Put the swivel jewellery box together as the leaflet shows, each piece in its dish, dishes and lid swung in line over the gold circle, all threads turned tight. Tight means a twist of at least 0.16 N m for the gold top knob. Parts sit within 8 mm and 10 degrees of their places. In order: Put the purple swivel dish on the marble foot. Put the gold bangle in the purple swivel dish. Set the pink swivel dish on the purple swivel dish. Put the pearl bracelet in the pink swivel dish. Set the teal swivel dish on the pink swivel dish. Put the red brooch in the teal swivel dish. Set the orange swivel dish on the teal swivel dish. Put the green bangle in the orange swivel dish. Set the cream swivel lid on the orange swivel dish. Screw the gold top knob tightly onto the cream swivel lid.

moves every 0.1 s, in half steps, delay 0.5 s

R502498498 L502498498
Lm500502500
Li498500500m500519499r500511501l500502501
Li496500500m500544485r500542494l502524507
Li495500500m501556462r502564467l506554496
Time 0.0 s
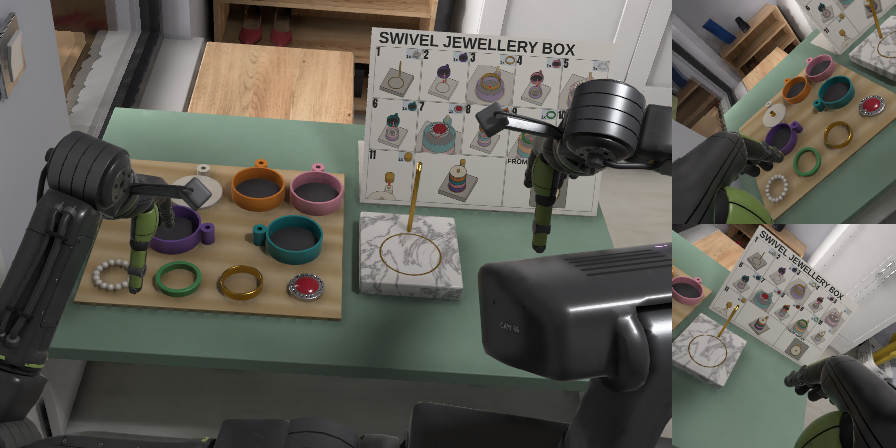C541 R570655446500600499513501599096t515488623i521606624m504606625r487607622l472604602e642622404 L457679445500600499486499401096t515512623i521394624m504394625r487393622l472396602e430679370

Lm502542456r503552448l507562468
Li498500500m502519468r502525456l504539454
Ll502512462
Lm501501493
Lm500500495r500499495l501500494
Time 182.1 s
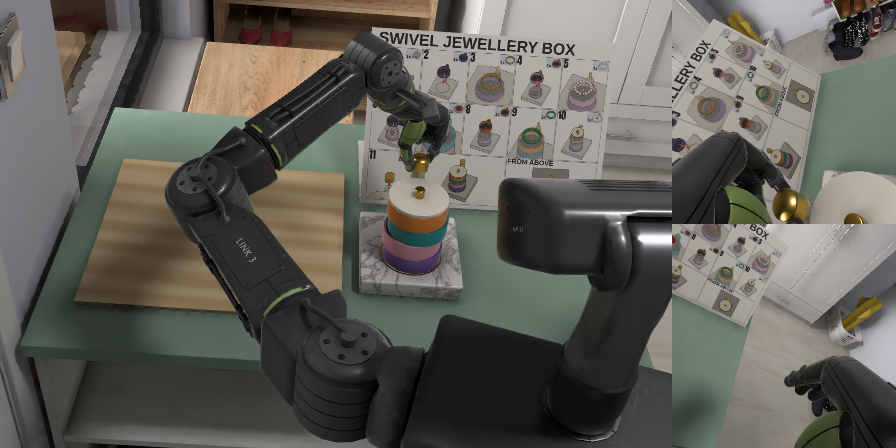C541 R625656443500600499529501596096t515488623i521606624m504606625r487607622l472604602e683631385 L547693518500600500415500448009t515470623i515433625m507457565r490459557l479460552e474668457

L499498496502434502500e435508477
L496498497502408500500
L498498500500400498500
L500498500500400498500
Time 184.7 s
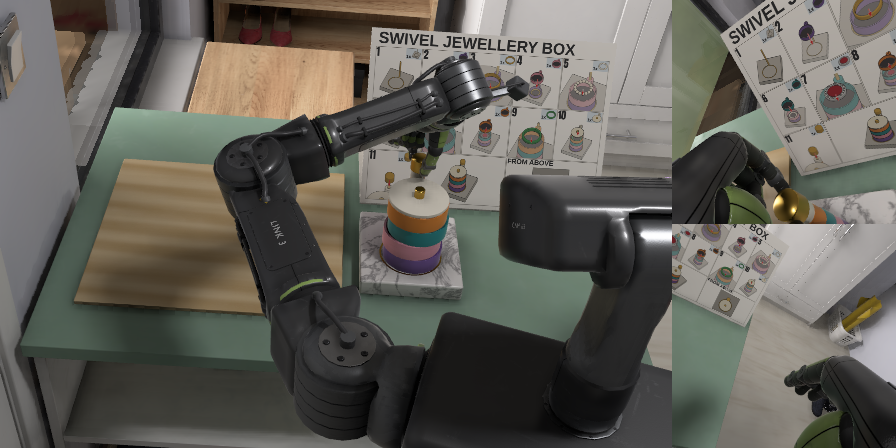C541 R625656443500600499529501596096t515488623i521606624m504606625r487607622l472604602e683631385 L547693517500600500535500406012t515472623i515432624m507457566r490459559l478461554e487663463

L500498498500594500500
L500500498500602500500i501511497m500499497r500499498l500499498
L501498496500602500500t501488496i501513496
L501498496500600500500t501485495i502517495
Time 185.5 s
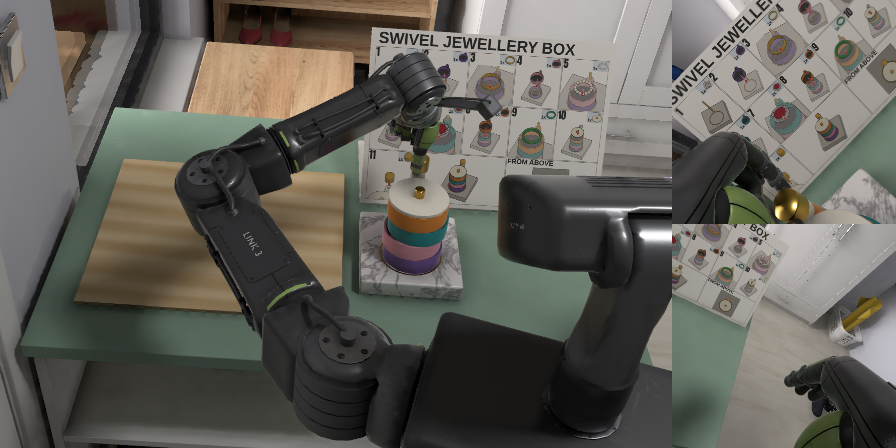C541 R625656443500600499529501596096t515488623i521606624m504606625r487607622l472604602e683631385 L547693518500600500467500406010t515470624i516433625m506456564r490458557l479460552e475666458

L501498494500596500500
L501498494500586500500t503479493i502523492
L502498492500556502500t502490497i500510497
L502498492500522502500t501500500i499499500
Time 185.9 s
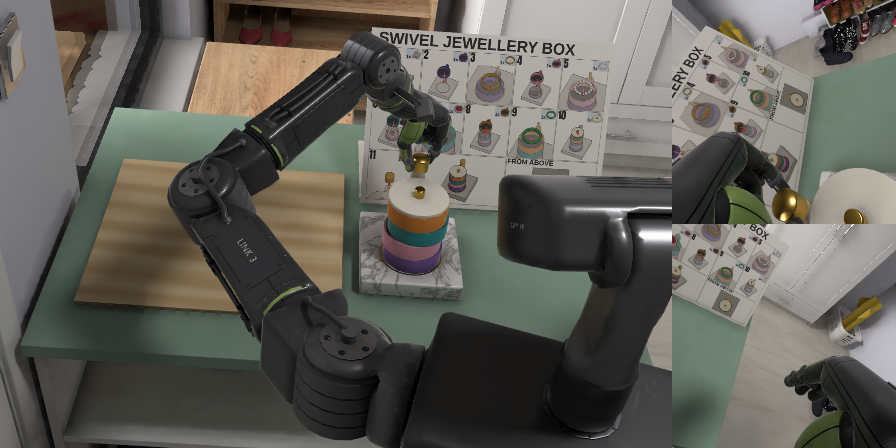C541 R625656443500600499529501596096t515488623i521606624m504606625r487607622l472604602e683631385 L547693518500600500412500453010t515469623i515433625m507455563r490457556l478458551e475668458

L499498494500482502500t501500500
L499498496502446502500i500498500e440508482
L498498498502418502500
L498498498500402500500
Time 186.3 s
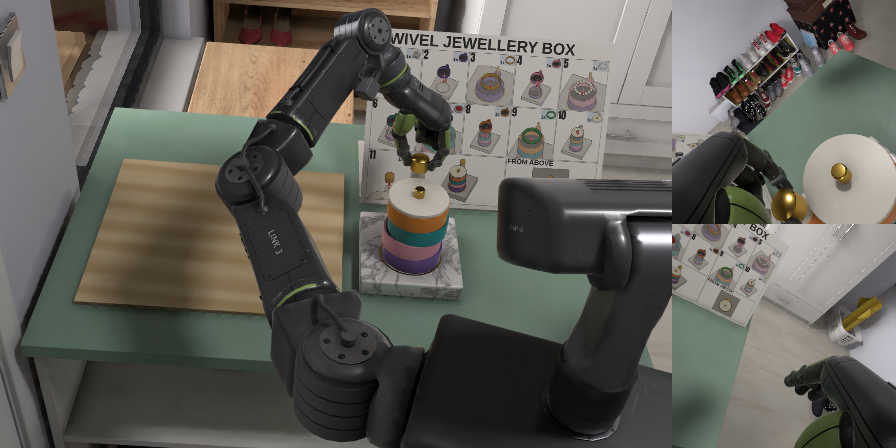C541 R625656443500600499529501596096t515488623i521606624m504606625r487607622l472604602e683631385 L547693518501600500402501522009t514469623i517434625m507455563r490457556l478458551e491667464

L498498498500400498500
L500498498500402498500i501502500
L502496498502404498500
L500498498500402500500
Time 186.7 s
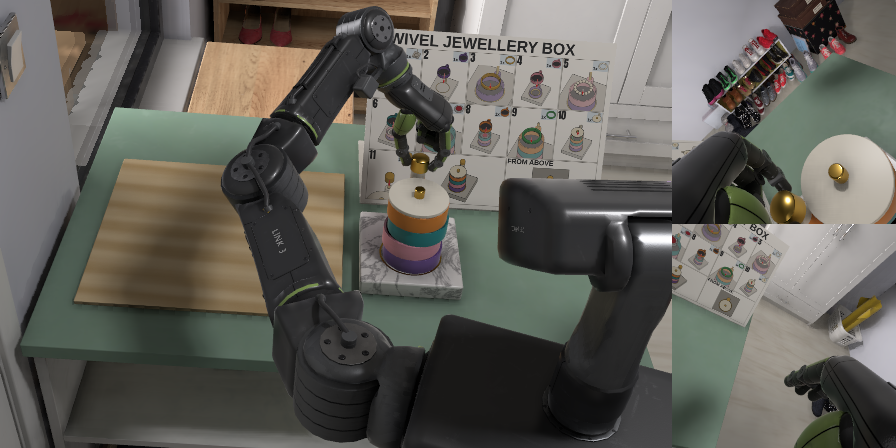C541 R625656442500600499529501596096t515488623i521606624m504606625r487607622l472604602e683631385 L547693518500600500401500513013t513472624i516432625m507455563r490457556l478458551e488667463

L500498498500400500500t501499499i500503500
L502496498500396498500
L502496498500396498500
L500496498500406500500i500503499
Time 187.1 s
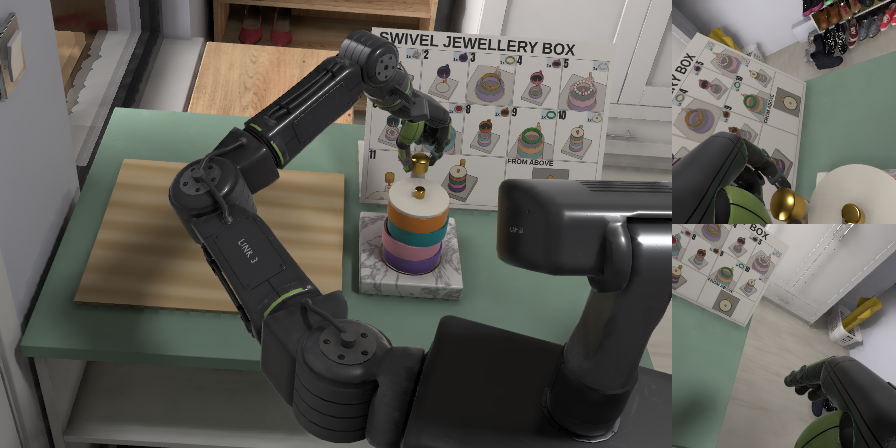C541 R625656442500600499529501596096t515488623i521606624m504606625r487607622l472604602e683632385 L547693517500600499418499443012t514470624i517430625m507455563r490457556l478458551e474668457

L500496498500424502500t501498500
L503498496500458502500t501497500
L501498496t501496500
Li499501500
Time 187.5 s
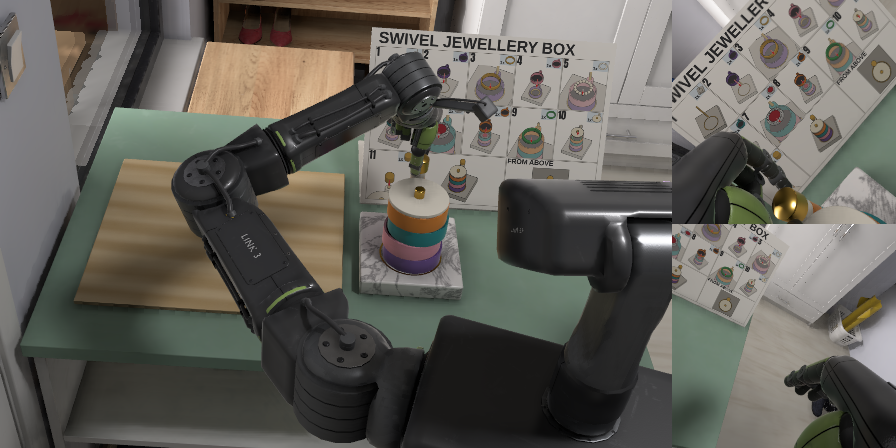C541 R625656443500600499529501596096t515488623i521606624m504606625r487607622l472604602e683631385 L547693518500600500481500402012t514471623i517431625m507455563r490457556l478458551e476665458

Lt502496500i499503500m500501511r500503510l501503509
Lt502487496i500513496m500501509r500502508l501502507
Lt502477492i502523492m500500504r500501504l501501503
Lt502475490i503525490m500500497r500500497l501499498
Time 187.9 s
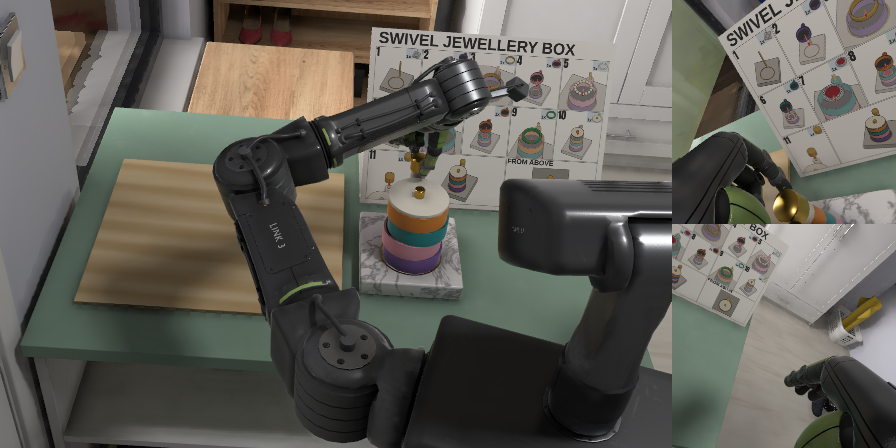C541 R625656443500600499529501596096t515488623i521606624m504606625r487607622l472604602e683631385 L547693518500600500534500406012t514472623i517433625m507455563r490457556l478458551e487664463

L500496498500506500500t503474491i504525491r500500497
L498496498500534500500m500500497r500499497l500500498
L498498500500566500500m500500497r500499497l500500498e451504480
L500498498500590500500t503475490m500500497l500500498
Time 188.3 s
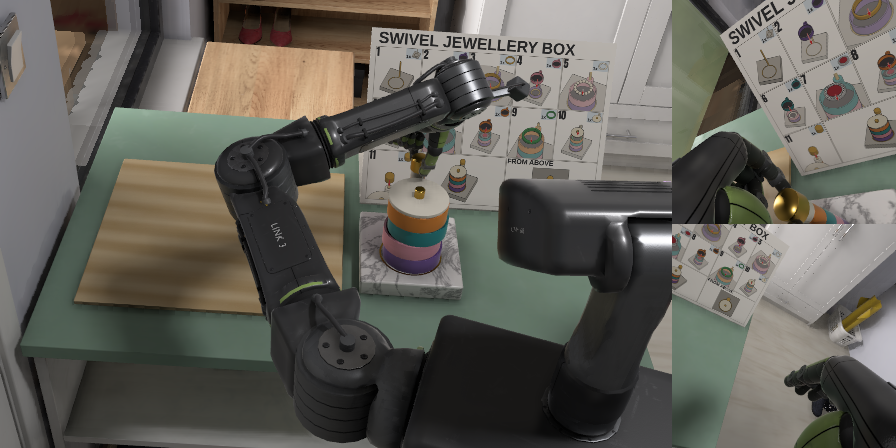C541 R625656442500600500529501596096t515488623i521606624m504606625r487607622l472604602e683631385 L547693517500600500535500406010t515470624i516433625m507457571r490460563l479461557e487664463

L500498498500602500500
L500498498500604500500i502525490m500499498r500499498l500499498
L501498496500602500500
L501498496498598500500
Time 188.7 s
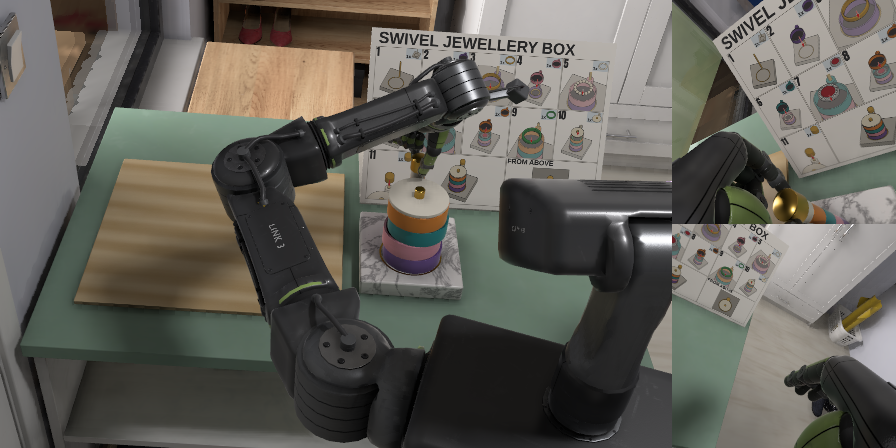C541 R625656443500600499529501596096t515488623i521606624m504606625r487607622l472604602e683631385 L547693517499600500524500403008t514469624i517435625m507457568r490459560l479460555e485664462

L501498496498596500500
L501498494500598500500e535502519
L501498494500602500500
L502498492500598502500
